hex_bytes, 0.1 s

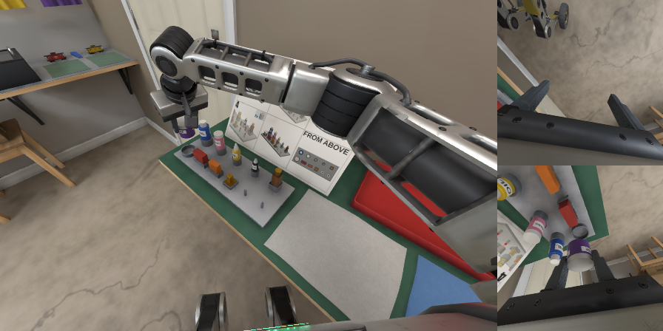R -179 274 401, -27 90 34, -79 0 -62, 43. L -437 211 117, 0 100 0, -100 0 -9, 110. Base. Head -5 48. Camera 416, 0 74 67, 100 0 0

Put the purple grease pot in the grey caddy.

7F58188D3800800800A74800800800800800800000800800800800800
